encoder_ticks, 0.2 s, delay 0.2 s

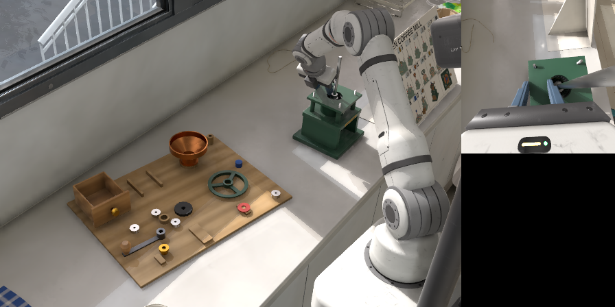R joints 31 46 85 -45 38 -91, 602 -433 173, 4 -53 -84, -100 -7 0, 37. Torso joints 536. Base. Camera -281 953 1233, 52 -57 -64, -73 -69 2
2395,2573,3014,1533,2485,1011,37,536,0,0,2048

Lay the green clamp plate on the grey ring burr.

2390,2572,3020,1530,2485,1020,0,536,0,0,2048
